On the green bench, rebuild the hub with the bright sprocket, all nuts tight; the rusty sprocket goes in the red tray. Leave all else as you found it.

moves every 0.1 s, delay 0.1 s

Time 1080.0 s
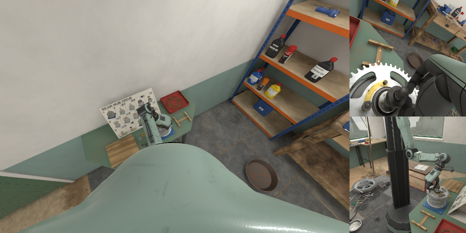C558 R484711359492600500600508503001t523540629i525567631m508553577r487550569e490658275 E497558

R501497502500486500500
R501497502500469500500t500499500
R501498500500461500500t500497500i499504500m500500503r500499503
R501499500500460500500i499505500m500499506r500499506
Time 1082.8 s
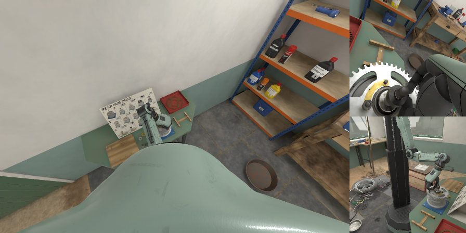C558 R484712359492600500600508503000t522541629i525568631m508553577r487550569e490658274 E497558

hold
hold
hold
R500499501t501506497i501494497r500501500
R501497501500497500500t500501500i500499500r500500501
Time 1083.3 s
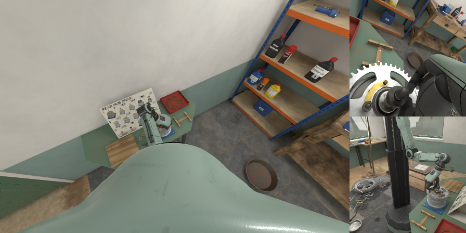C558 R484712359492600500600508503001t522541629i525568631m508553576r487551567e490658275 E497558

R501497502500482500500t500499500i500501500r500499500
R501497502500466500500r500499500
R501498500500460500500t500498500i500502500
R501500500500460500500t500497500i499506500m500499506r500499505
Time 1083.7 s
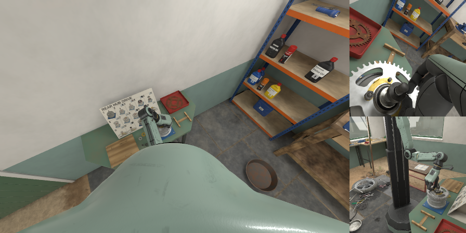C558 R484710360493600496590508544002t522540629i525569631m508553576r487550568e494661266 E497558

R501501501500461500500t500498499i499505499m500498509r500499506
R500502501500463501500t500500499m500499510r500500508
R500503501501466501500m500500507r500499507
R500504501501467500500
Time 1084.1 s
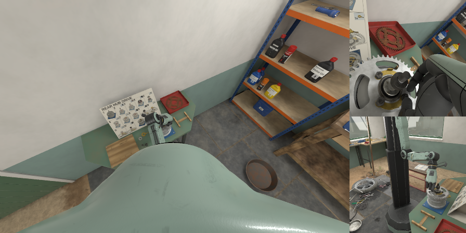C558 R484711361496600492553509585005t522539628i524574630m508552587r487549577e499663255 E497558

R500502500501475500500m499501502r500499503
R501501500
Rm500500501
R500501500500500500500m500500501
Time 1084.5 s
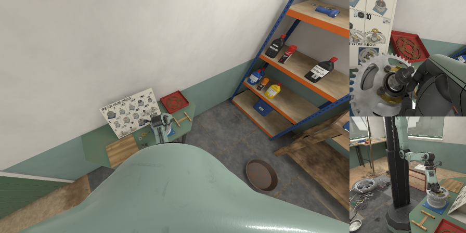C558 R484712361497600492533508594005t522539628i524574630m508552589r487548579e501664253 E497558

hold
hold
Rt500503500i500496500
R500500500500501500500t500504500i500495500
R500500500t500504500
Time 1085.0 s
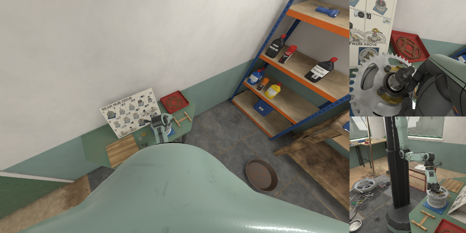C558 R484712361498600492533508594003t522540628i524572631m508552589r487548579e501664253 E497558

R500500500500502500500t500499500i500495500
R500500500500506500500i500495500
R500500500500511500500i500498500
R500500499500519500500t501503499i501498498m500500499r500501499
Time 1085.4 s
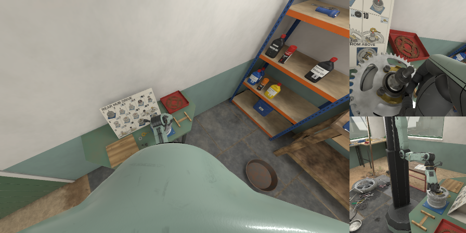C558 R484712361497600492539508592001t522540629i524568631m508552589r487548579e500663254 E497558

R500500498500527500500t501505498i501497497m500500497r500501497
R500500498500533500500t501506498i501495497m500500496r500500496
R499500498500537500500t501507498m500500496r500500496
R499500499499539500500i501494497m500500496r500500497
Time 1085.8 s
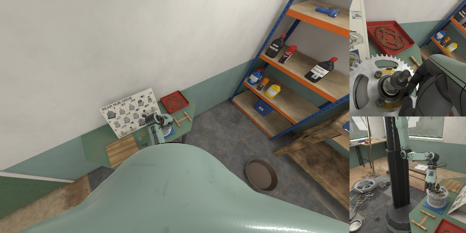C558 R484712360493600495575508566000t522541629i525568631m508552586r487549576e497662261 E497558

R499500499499540500500t500507497i501493497m500500496r500500497
R498500499499541500500t500508496m500500496r500501497
R499500500499534500500t501509496i502492496m500500496r500501497
R499500500499517500500
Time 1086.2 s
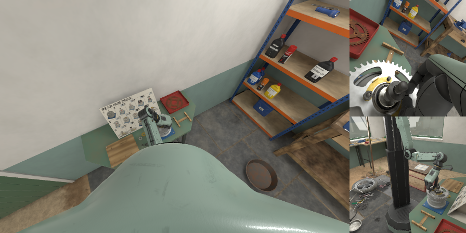C558 R484712359491600500599509512000t522541629i524568631m508553581r487549572e491659274 E497558

Rt501510495i501491495m500501497r500501497
R500500501
hold
Rt501506497i501495497
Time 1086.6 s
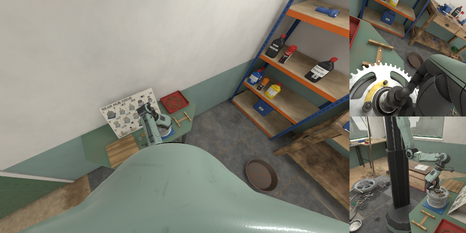C558 R483712360491600500600509503001t522541629i524568631m508553577r487551569e490658275 E497558

R500498501t500501500i500499500m500500501r500500501
R500497501500492500500t500499500i500501500
R501497502500475500500
R501498501500463500500t500498500i500502500
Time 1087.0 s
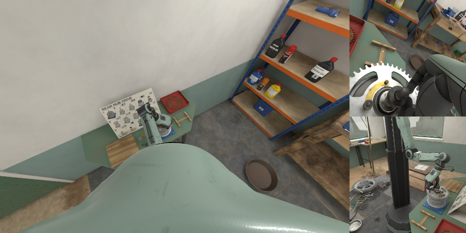C558 R484711360491600498597509521002t522541629i524569631m508553578r487551570e492659271 E497558

R502499500500460500500t500497500i499505500m500499504r500499504
R502500500501460500500t500498500m500499507r500499506
R501501501501462500500t501500500m500500507r500499507
R500503502501464500500t500501500m500500506r500499505
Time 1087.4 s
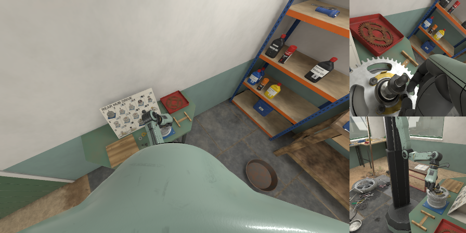C558 R484711360495600493569509572006t522538629i524574631m508552585r487549575e498663259 E497558

R500503502501466501500r500499504
R500503501500469501500m500500503
R500502500501481500500
hold
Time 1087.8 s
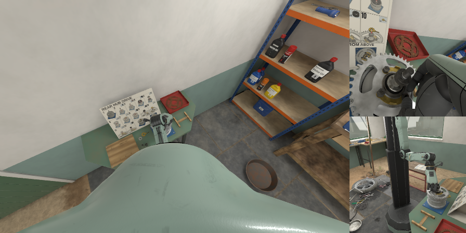C558 R484712361498600492533509594005t522539629i524574631m508552589r487548579e500664253 E497558

Rm500500501
hold
Rt500502499i500497499
Rt500505499i501494499
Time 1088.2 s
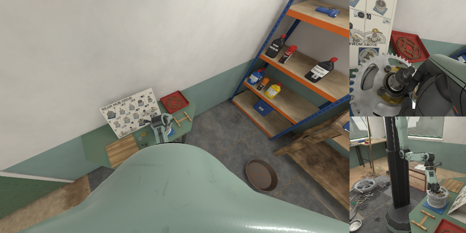C558 R484712361498600492533508594004t522540629i524574631m508552589r487548579e501664252 E497558

R500500500499501500500
R500499500499502500500t500499500i500495500
R500499501500503500500i500495500
R501500501500507500500t500502498i500499499
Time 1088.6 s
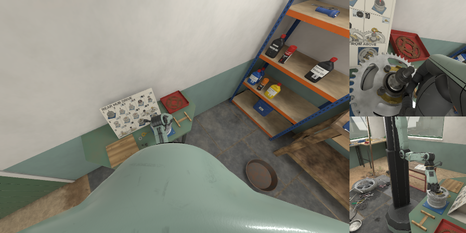C558 R484712361497600492535509593001t522540629i524568631m508552589r487548579e501663253 E497558

R501501499500514500500t501506497i501497497m500500497r500500497
R500500498500523500500t501510496i501494496m500500496r500500496
R499500498500530500500
R499500499500534500500t501510496i501492496m500500496r500500497
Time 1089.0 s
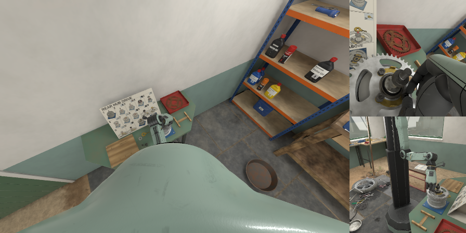C558 R484712360494600494563509577000t522541629i524568630m508552586r487548576e498663257 E497558

R499500499500537500500i502491496m500500496r500500497
R499500499499540500500m500500496r500500497
R498500499499541500500m500500496r500501497
R498501500499541500500m500500496r500501497
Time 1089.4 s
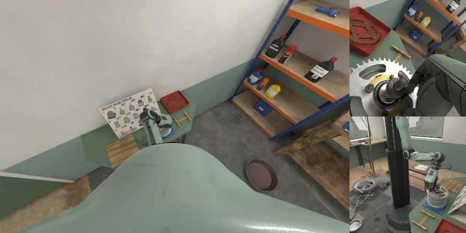C558 R484712360491600498596509528000t522541629i525568631m508552581r487549572e493660269 E497558

R499500500499528500500
R499500501t502510495m500501497r500501497
hold
R500500501500500500500
